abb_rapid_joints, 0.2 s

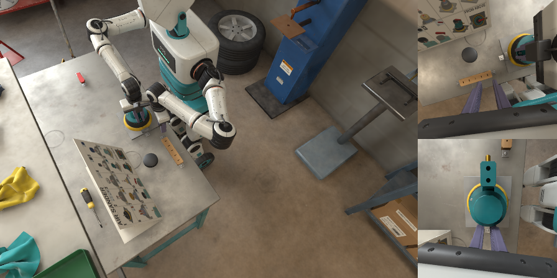R joints 99 -3 -102 94 -81 78 12, 353 86 84, 0 0 -100, -99 14 0, 16. L joints 116 63 -102 138 -74 89 64, 299 228 167, 0 0 -100, -15 -99 0, 31. Torso joints 396. Base. Camera 526 801 1203, -32 -34 -88, -83 56 8
T_ROB_R: MoveAbsJ [99.2,-2.7,-101.8,93.7,-81.5,77.6,12.3], vmax, fine, tool0;
T_ROB_R: g_MoveTo 15.7;
T_ROB_L: MoveAbsJ [116.2,63.3,-102.5,137.6,-74.1,88.9,64.0], vmax, fine, tool0;
T_ROB_L: g_MoveTo 31.1;
Set_torso [395.7];
Set_base [0.0,0.0,0.0];

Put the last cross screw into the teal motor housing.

T_ROB_R: MoveAbsJ [101.8,-2.1,-99.0,94.0,-78.9,80.1,12.1], vmax, fine, tool0;
